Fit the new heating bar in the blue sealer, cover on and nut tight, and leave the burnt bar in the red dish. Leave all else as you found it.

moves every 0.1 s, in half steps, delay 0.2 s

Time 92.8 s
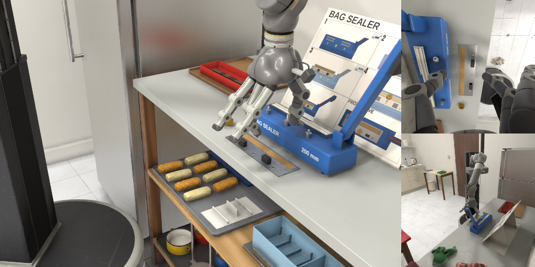C527 R542616478500600500413500451073t500443676i530622660m500539678r470624657e482493534

R494510496t500511500m500488500
Rt500512500m500495500
Rt500512500m500495500
Rt500513500
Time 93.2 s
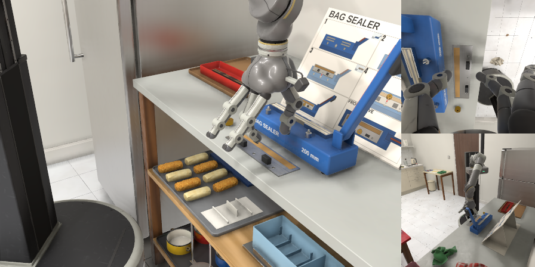C527 R540619476500600500413500451048t500455676i530622660m500526678r470624657e482494533

Rt500513499m500498500
hold
Rt500503499i500502498m500495499r500499501
R500500500t500502500i500503497m500499500r500501500
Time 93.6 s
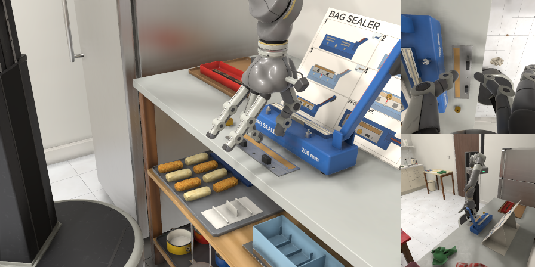C527 R540619476500600500413500451032t500469676i530622660m500524678r470624657e482494533

R500506500t500502500m500497499
R500516500t500507498i500501499m500492497r500497503
R500530500t500501500i500504496m500502500r500499500
R500540500t500503499i500503497m500497499r500499500
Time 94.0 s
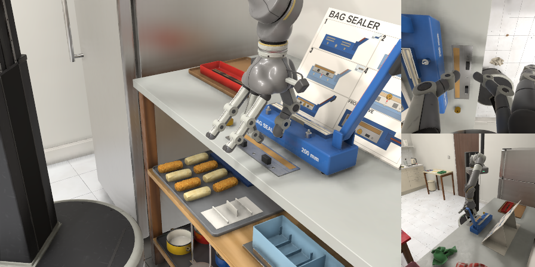C527 R540621476500600500413500451024t500472675i530621661m500519677r470624658e482495533

R498548502t500501501i500505496m500506502r500503497
R500546502i500503497
R500534500i500505496r500505496
R502520500r500505496
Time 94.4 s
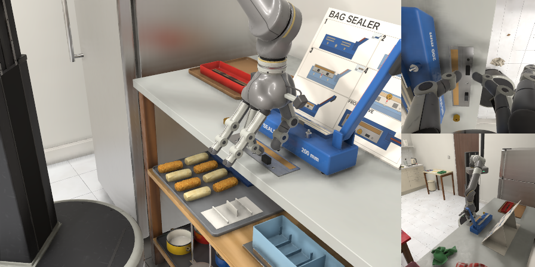C527 R540630477499600500413500451024t500474675i530622659m500522678r470620661e482503531

R500510500
hold
hold
hold
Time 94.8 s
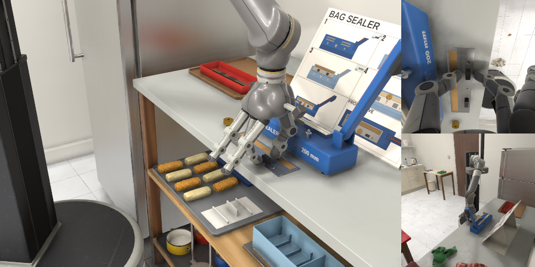C527 R540633477500600500413500451026t500474676i530625657m500523678r470623658e482506531

Rt500505500m500495500r500501499
hold
Rt500505500m500495500
Rt500505500m500495500r500502498
Rt500505500m500495500
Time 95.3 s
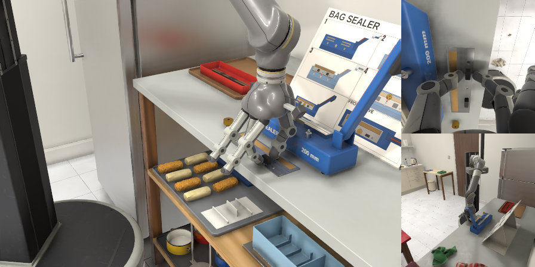C527 R540633477500600500413500451017t500479676i530625657m500519678r470623659e482506531

Rt500505500m500495500
Rt500505500m500495500
Rt500504498i500499501m500494497r500502498
Rt500513494i500494505m500478489r500499500
Rt500523488i500493506m500464479r500496503
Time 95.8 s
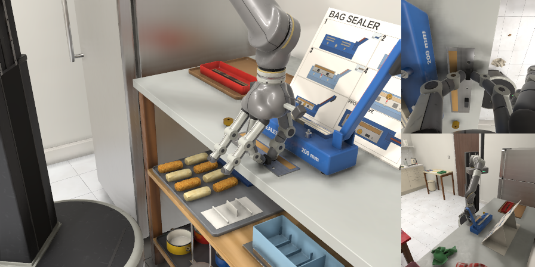C527 R540633477500600500413500451009t500483676i530625657m500515679r470622659e482506531

Rt500526486i500492506m500461476r500493505
Ri500492506m500461476r500494504
Ri500492506r500496502
Ri500492505
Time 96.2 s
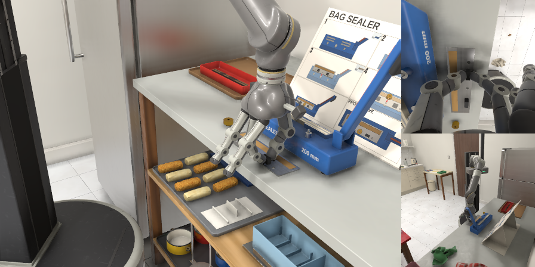C527 R540633477500600500413500451005t500485675i530617663m500513677r470611668e482506531

Ri500492505r500502499
Ri500492505
R500494500i500492505
R500486500i500492505
